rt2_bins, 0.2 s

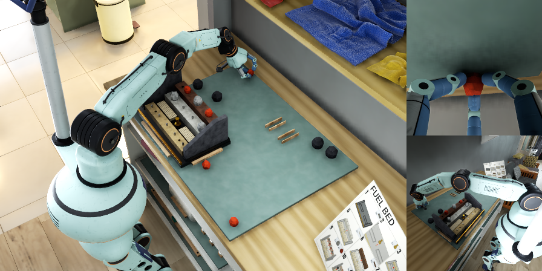R 756 252 33, 51 -11 -85, 61 75 26, 26, tips 0 -21 147, 18 10 147, -19 11 147. Base. Camera -273 -1142 1436, 34 61 -72, 85 -53 -5

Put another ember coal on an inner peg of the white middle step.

0 128 128 128 128 128 128 235 128 129 127 126 127 125 131 126 126 128 128 128
